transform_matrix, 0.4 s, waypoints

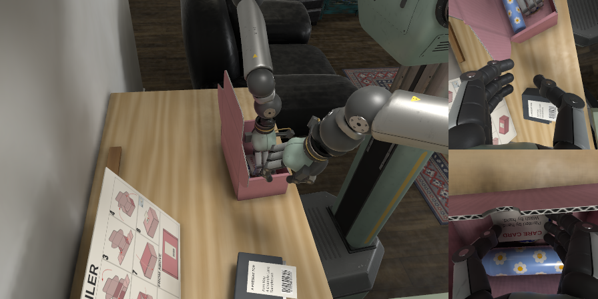R 387 -3 32, -1 0 -100, 1 100 0, 66, tips 0 -43 145, 23 40 147, 0 41 147, -23 41 147. L 423 231 249, 20 -38 -90, -82 44 -36, 30, tips 0 25 144, 23 -23 147, 0 -23 146, -23 -23 147. Base. Camera 682 701 852, -17 -68 -72, -98 21 3
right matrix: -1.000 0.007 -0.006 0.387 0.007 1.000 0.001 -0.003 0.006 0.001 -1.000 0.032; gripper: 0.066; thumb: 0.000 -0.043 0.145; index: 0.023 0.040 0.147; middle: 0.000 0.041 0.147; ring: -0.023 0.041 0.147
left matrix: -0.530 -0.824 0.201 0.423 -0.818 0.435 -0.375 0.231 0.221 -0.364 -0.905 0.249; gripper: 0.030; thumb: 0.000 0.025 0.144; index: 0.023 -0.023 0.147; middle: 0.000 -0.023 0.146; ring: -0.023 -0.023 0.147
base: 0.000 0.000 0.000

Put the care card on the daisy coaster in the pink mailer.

right gripper: 0.078; thumb: 0.000 -0.049 0.145; index: 0.023 0.048 0.147; middle: 0.000 0.048 0.147; ring: -0.023 0.048 0.147
left matrix: -0.145 -0.951 0.273 0.456 -0.853 -0.019 -0.521 0.219 0.501 -0.308 -0.809 0.245; gripper: 0.031; thumb: 0.000 0.025 0.145; index: 0.023 -0.024 0.147; middle: 0.000 -0.023 0.147; ring: -0.023 -0.024 0.146
